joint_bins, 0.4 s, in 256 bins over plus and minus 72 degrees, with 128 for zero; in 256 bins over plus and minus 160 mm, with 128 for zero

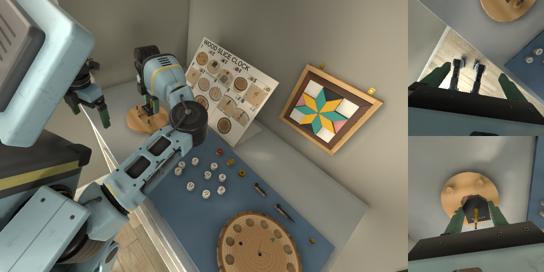R joints 141 20 -91 79 -78 95 -94, 589 -88 85, 0 0 -100, -44 -90 0, 53. L joints 148 10 -76 107 -65 100 -78, 370 -17 161, 0 0 -100, 0 -100 0, 110. Torso joints 226. Base. Camera 61 -487 624, 66 20 -73, 41 -91 12

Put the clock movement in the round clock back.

124 122 127 126 125 125 131 100 128 128 128 128 128 128 128 255 128 128 128 128
